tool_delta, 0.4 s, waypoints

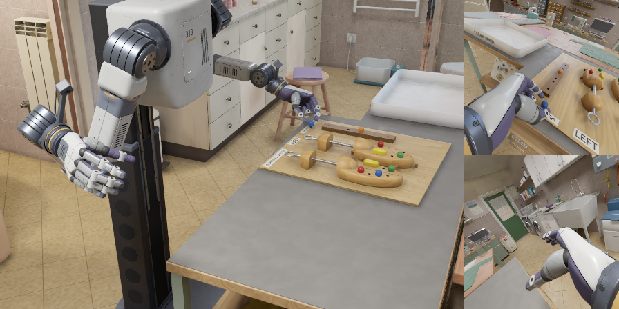R -218 473 927, 92 38 -6, 1 -18 -98, 96, tips 15 -12 123, 21 106 124, 4 106 125, -13 107 122, -28 104 102. L 237 685 1666, 24 64 -73, -95 0 -31, 14, tips 15 -27 124, 15 -67 125, 7 -44 74, -10 -40 66, -22 -39 59. Base. Camera 725, -1 44 90, 100 3 0

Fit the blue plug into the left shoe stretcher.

R500500500 L497500508500500500499t500500500i500500500m500500500r500500500l500500500 B500500500
